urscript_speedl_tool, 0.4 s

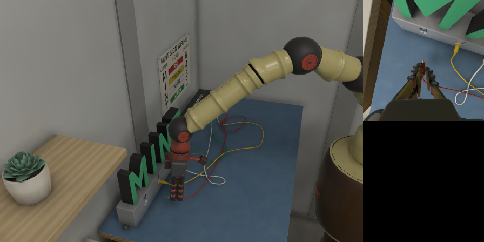R -53 824 845, -10 99 1, 2 -1 100, 10. Base. Camera 909, -2 52 85, 100 4 0

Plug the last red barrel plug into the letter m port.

speedl(in_tool([0.092, -0.042, 0.083, -0.07, -0.01, 0.61]), a=5)
rq_move(255)
set_base([0.000, 0.000, 0.000])
